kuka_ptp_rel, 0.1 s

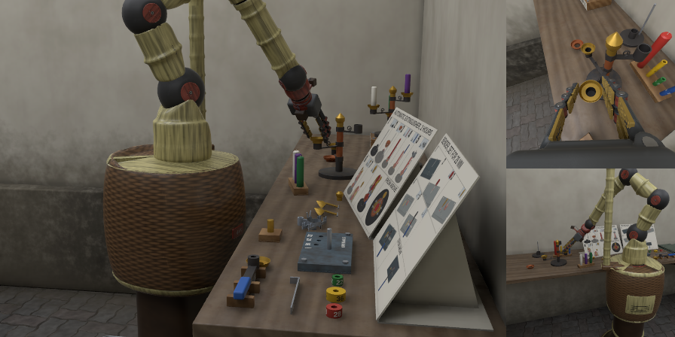R joints -55 -25 69 101 103 22 53, 247 494 153, 4 70 -71, 100 -6 0, 50. Torso joints 261. Camera 945 -1457 499, -42 88 -22, 90 43 -1

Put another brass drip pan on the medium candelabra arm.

PTP_REL {A1 0.03, A2 -0.07, A3 0.16, A4 -0.05, A5 0.11, A6 0.07, A7 -0.12}
GRIP(65.2)
